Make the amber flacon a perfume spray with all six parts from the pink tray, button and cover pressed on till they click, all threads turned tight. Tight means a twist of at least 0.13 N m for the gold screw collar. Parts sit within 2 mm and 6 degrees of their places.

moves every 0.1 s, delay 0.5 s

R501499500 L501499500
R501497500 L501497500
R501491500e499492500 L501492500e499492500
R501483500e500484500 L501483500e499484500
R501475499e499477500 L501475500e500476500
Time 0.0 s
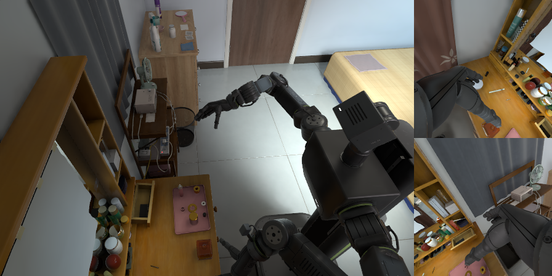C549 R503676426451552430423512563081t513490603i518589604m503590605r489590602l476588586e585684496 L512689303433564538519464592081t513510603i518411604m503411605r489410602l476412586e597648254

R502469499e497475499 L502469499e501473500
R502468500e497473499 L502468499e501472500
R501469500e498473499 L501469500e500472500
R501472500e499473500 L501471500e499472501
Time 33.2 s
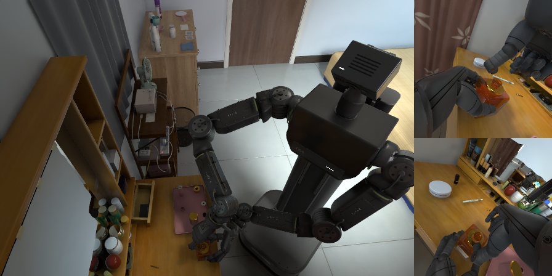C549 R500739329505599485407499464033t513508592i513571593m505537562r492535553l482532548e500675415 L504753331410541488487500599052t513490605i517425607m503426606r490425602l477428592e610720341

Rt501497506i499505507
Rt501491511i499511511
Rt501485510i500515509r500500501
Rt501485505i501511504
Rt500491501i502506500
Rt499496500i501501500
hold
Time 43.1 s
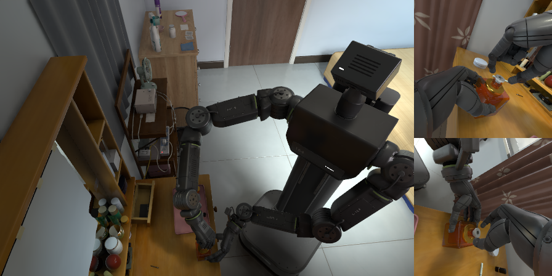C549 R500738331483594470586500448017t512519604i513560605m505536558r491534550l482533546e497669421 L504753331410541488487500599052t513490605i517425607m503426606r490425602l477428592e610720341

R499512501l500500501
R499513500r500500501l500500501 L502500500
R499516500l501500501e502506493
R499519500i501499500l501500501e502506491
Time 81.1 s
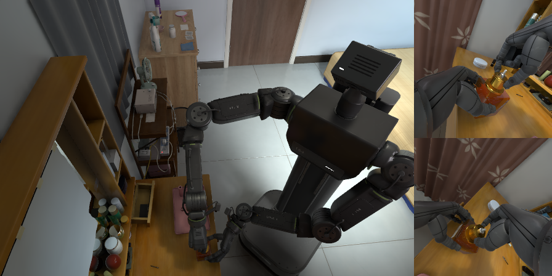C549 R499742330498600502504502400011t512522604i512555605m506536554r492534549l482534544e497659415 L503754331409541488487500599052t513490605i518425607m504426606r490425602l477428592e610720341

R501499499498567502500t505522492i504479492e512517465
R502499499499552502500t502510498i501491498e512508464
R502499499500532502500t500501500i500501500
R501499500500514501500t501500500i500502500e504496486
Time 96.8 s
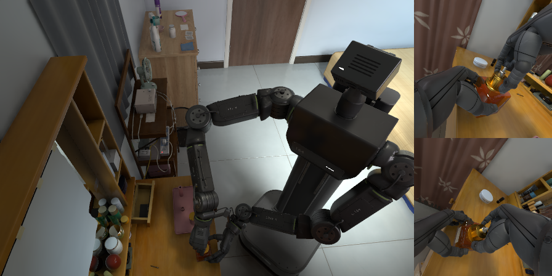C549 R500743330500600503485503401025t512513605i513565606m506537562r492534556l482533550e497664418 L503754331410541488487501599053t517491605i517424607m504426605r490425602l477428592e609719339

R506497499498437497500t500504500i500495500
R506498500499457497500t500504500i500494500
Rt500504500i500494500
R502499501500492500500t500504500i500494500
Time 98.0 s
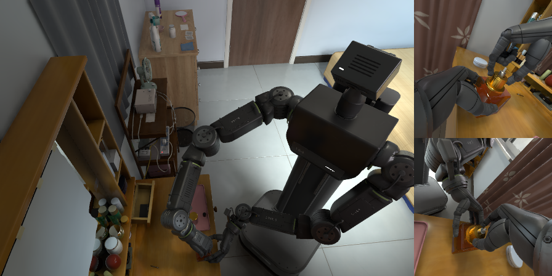C549 R500742329499600501588501453015t512519604i513556605m506537562r492534555l482533550e504676403 L503754331409541488487501599053t517491605i517424607m504426605r490426602l477428592e609719340

R501498500500502500500
R501498500500512500500t509526491i505476490m500500498r500500498l500500498
R501499500499524500500m500500498r500500498
R501499500499524500500
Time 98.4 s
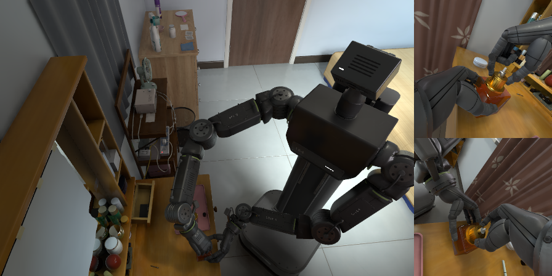C549 R500742329499600501576502436012t509521604i515555605m506537558r492534552l483533547e501674409 L503754331409541488487500599053t516491605i517424607m504426605r490426602l477428592e609719339

hold
Rt511526491m500501499r500501499l500501499
R502499501
hold
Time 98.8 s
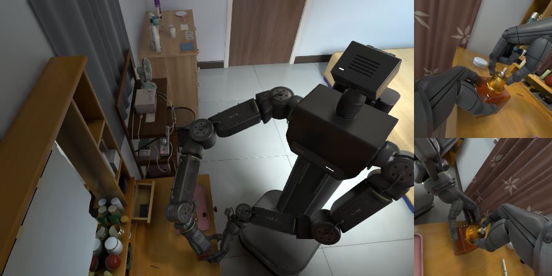C549 R500742329499600502574502433012t509521604i513554605m506537555r492534550l482533545e501674410 L503754331409541488487500599053t516491605i517424607m504426605r490426602l477428592e609719339

hold
R502500501500514501500t508523491r500501499l500501499e497492506
R501500501500526501500
R502500501500524500500
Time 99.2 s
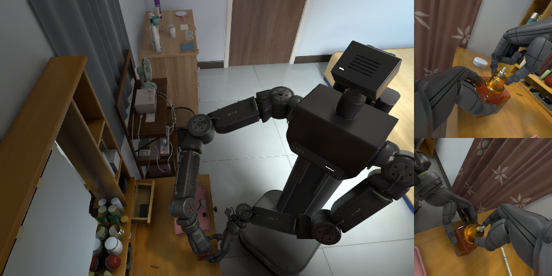C549 R500742329499600501559501419010t510523604i513554605m506537554r492534549l482533544e499673414 L503754331409541488487500599053t516491605i517425607m504426605r490426602l477428592e609719339

hold
Rt506522491i505477490r499501499
R503501501 Li499507500m501512499
hold
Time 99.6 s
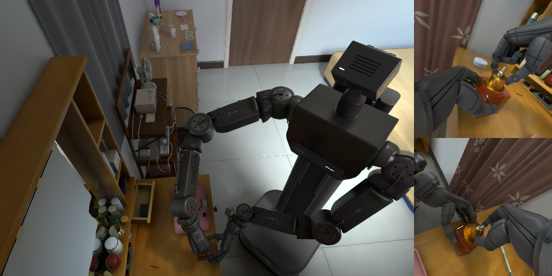C549 R499742329499600501552502415009t511524604i513553605m506538553r492535548l482534543e499672415 L503754331409541488487500599053t516491605i517425607m504426605r490426602l477428592e609719339

hold
R503501501501501500500t504511497i502489496
R502501501501502500500t500499500i500499500
Rt500499500i500501500
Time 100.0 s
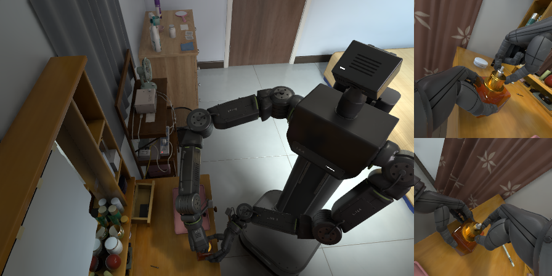C549 R499741329499600501537501407004t512528603i513550604m506538553r492536547l482535543e498669417 L504754331409540488487500599053t516491605i517425607m504426605r490426602l477428592e609719339

R502501501500499500500t501499500i500501500
Rt502499500i500501500
Rt502498500
Rt503490501i500508500m500499503r500499503l500499503
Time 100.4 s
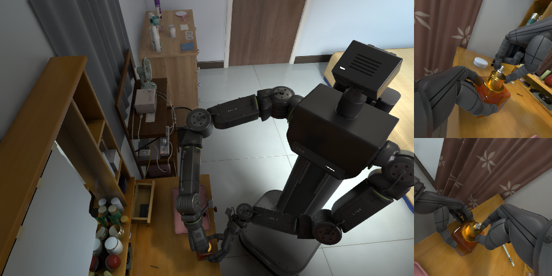C549 R499741329499600501536501407004t512528603i513550604m506538553r491536547l482535543e498669417 L504754331409540488487500599053t516491605i516425607m505426605r490425602l477428592e609719339

Rt504487501i500512500
Rt505487501i501513500m500498506r500498506l501499505
Rt502494500i500506500m500499506r500500504l500500503
R502499500t500499500i500501500r500500502
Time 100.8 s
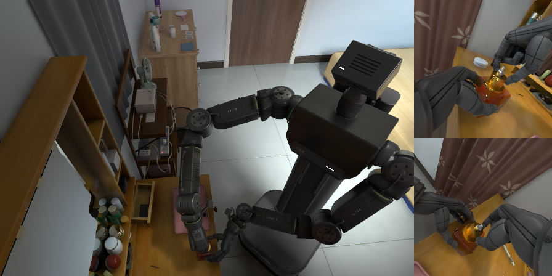C549 R499742329499600501536501407009t509525603i513554605m506538553r491536547l482535543e498669418 L504754331409541488487500599053t516491605i516425607m505426605r490425602l477428592e609719339

Rt499502500i500498500m499501503r500500502l500500501
Rl500500501
Ri500499500
Rm500500501r500500502l501500501
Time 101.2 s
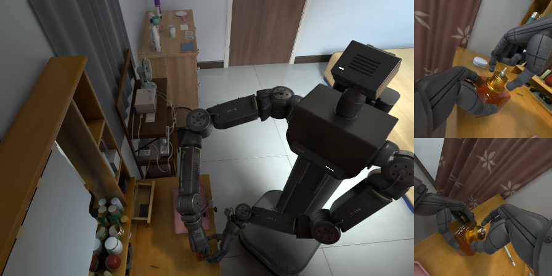C549 R499742329500600501537501407027t514512604i513566605m506536558r491534551l482534547e498669418 L503754331410541488487500599053t516491605i516425607m505426605r490425602l477428592e609719340

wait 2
R501500500501479500500l500499501
R502500501501457500500t500503500i500498500l500499501
R503500501501440499500t500505500i500495500e516519458
R504498501500437498500
R504497500499454498500t500504500i500496500
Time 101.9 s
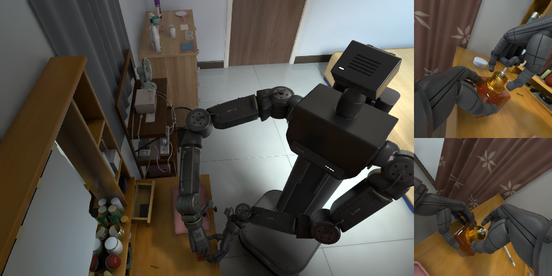C549 R500742329499600501537501407026t513513604i513565605m505537562r491534555l482534549e498669418 L503754331410541488487500599053t516491605i516425607m505426605r490425602l477428592e609719340

R504497500499474499500t500503500i500496500
Rt500503500i500496500
R502499501500500500500t500504500i500496500
R501500500500516500500t500499500i500496500
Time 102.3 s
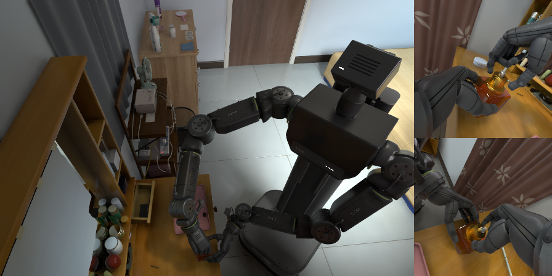C549 R499742330498600503568503427023t513515604i513563605m505537562r491534556l482533550e500674411 L503754331410541488487500599053t516491605i516425607m505426605r490425602l477428592e609719340

R501500500500530501500t500504499i500496499e488495525
R501499500500528501500t501515496i501487496m500500498r500500498l500500498
Rt503525492i503479492m500500497l501500498
Rt504526491i504476490r500500497
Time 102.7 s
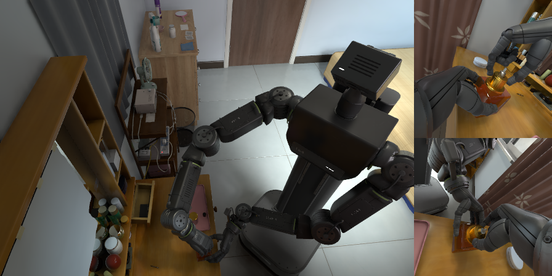C549 R500742330499600501591501460017t513519604i513559605m505537562r491534556l482533550e504676401 L503754331410541488487500599053t516491605i516425607m505426605r490425602l477428592e609719340

Rt504518495i502483494m500500497l501501498
Rt505519494i502482493r500500498
Rt506522493i504480493m500500497r500500498l500500498
R501499500500508500500t506525491i504477491r500500498l500500498
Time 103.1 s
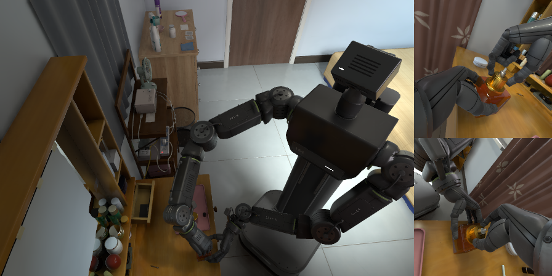C549 R500742330499600501580502440015t512520604i513556605m505537562r491534555l482533550e501674408 L503754331410541488487500599053t516491605i516425607m505426605r490425602l477428592e609719340

R501499500500521500500m500500497r500500498
R501499501499525500500t506521493i502480492r500500498l500501498
R501498501499518500500t508524492i503479492m500500498r500500498
Rt510525491i504477491m500500498r500501498l500501498
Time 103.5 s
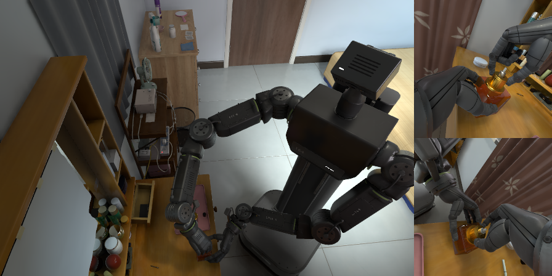C549 R500742330499600501576502435013t510521604i512555605m505537558r492534552l482533547e501674409 L503754331409541488487500599053t516491605i516425607m505426605r490425602l477428592e609719339

Rm500501498r500501498
Rl500501499
Ri493475489r500501499
R502500502500502500500t508524492i491475488
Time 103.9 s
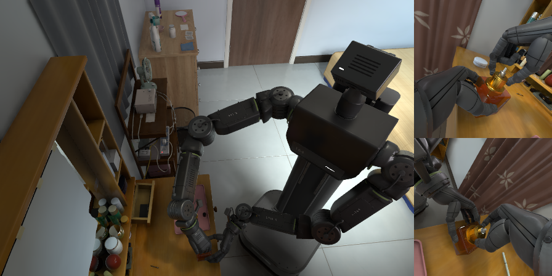C549 R500742330499600502564502423013t508521604i513555605m505537555r492534550l482534545e500673413 L503754331409541488487500599053t516491605i516425607m505426605r490425602l477428592e609719339

R502500502500514500500t510523492r500501499
R501499501500524501500t512524491i499476489e495486508
R501499500500523500500t514526490i501478490
R501499500500514500500
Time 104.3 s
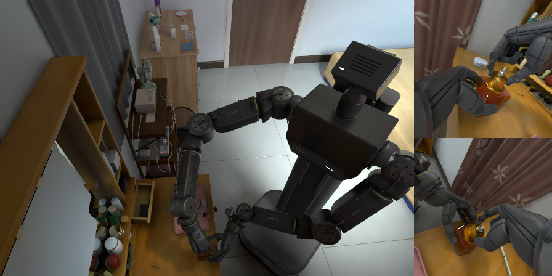C549 R500741329499600501558501419011t511522603i526554605m505538553r492535548l482535543e499672415 L504754331409541488487500599053t516491605i516425607m505426605r490425602l477428592e609719339

Li501507501m499513499
R501499500
Rt515526490i502478491
hold
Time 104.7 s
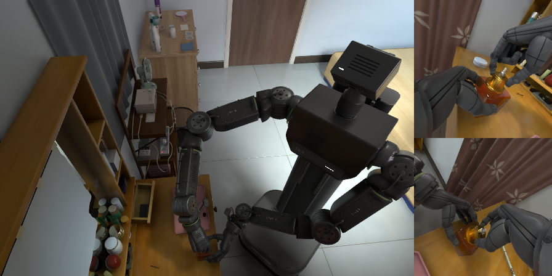C549 R500742330499600501544502410013t509521604i515555605m505538553r492536547l482535543e498669417 L503754331409541488487500599053t516491605i516425607m505426605r490425602l477428592e609719339

R502499500500503500500
R502499500500508500500t514526490i499477490
R502499500500510500500
R502499500t514526490i498476490
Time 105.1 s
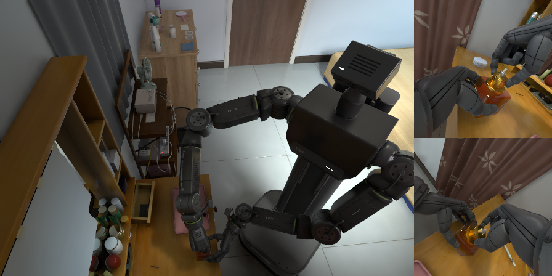C549 R500742330499600501537501407013t509521604i515555605m505538553r492536547l482535543e498669418 L503754331409541489488500599053t516491605i517425607m504426606r490425602l477428592e609719339

Ri496475489
hold
Ri502479492
hold
